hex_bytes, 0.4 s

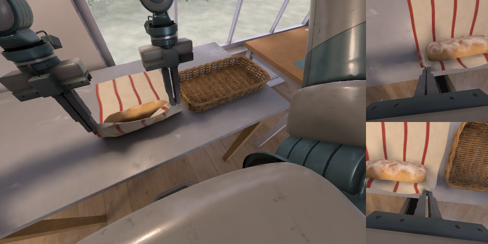R -28 317 299, 10 97 -23, 92 0 39, 8. L -261 314 196, 10 97 -23, 92 0 40, 2. Base. Camera 454, 0 83 56, 100 0 0

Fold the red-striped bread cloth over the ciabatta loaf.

AC77FA71E8088BD7FDF63AD57FA71E7FD8CF801FFF800800800
